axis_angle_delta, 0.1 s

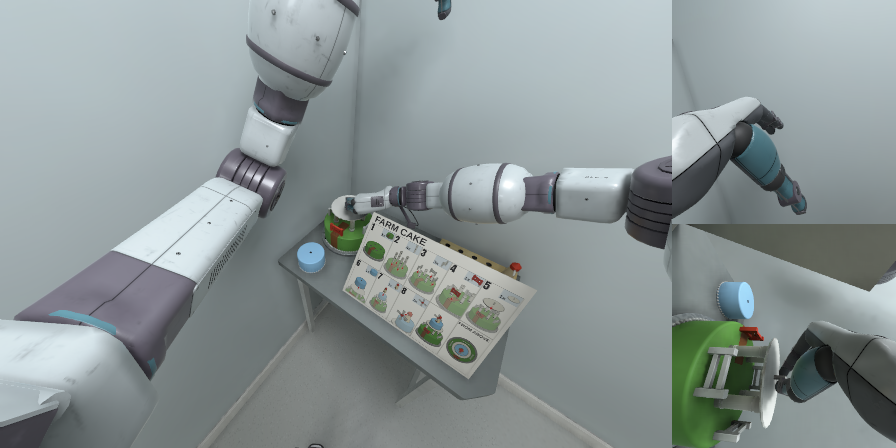R 765 35 152, 67 51 -53, -51 84 17, 0, tips 21 45 153, 24 72 155, 9 56 78. L 732 -120 720, 38 -55 -74, -79 22 -57, 119, tips 22 14 152, 30 -130 154, 6 -130 154. Base. Camera 122 10 689, 70 9 -71, 13 -99 0

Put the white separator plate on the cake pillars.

right position: 0.0 0.0 0.0; thumb: 0.0 -0.2 0.0; index: -0.1 0.2 0.0; middle: 0.0 -0.1 0.1
left position: 0.0 0.0 0.0; thumb: 0.0 0.0 0.0; index: 0.0 0.0 0.0; middle: 0.0 0.0 0.0
base: 0.0 0.0 0.0
